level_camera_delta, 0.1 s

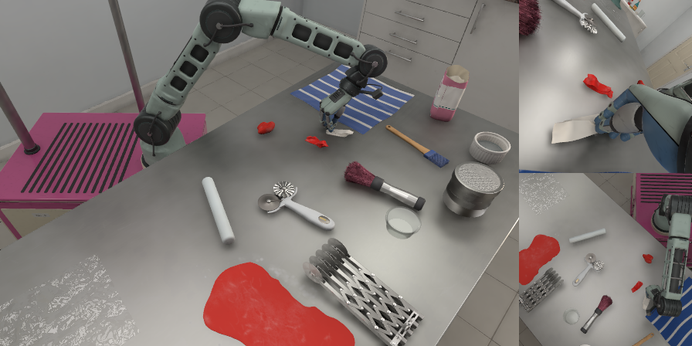R 215 684 883, 1 100 0, -92 1 -40, 0, tips 12 37 105, 18 42 105, 3 40 105, -11 38 102, -23 40 92. Camera 697, 0 71 71, 100 0 0

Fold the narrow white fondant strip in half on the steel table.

R499500499500500500501t502512496i498492497m500497499r500501500l500500500
